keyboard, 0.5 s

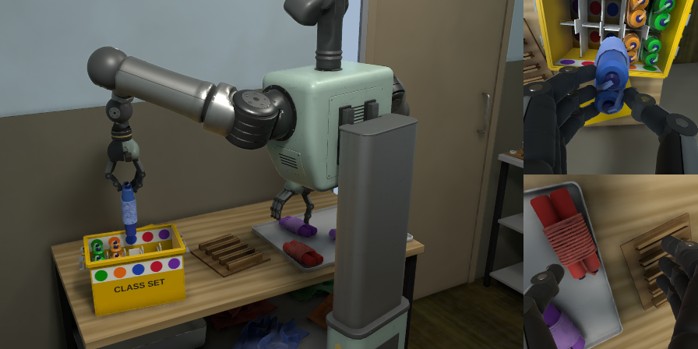R 98 801 1751, -23 93 -28, -90 -31 -31, 101, tips 0 -60 145, 23 59 147, 0 58 147, -23 59 147. L -411 610 1566, 0 100 1, -95 0 -32, 26, tips 0 21 144, 23 -22 147, 0 -22 146, -23 -17 146. Base. Camera 963, 0 35 94, 100 1 0

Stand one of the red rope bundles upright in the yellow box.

R> d38 f39 s5 i13 q13 l7 L> x15
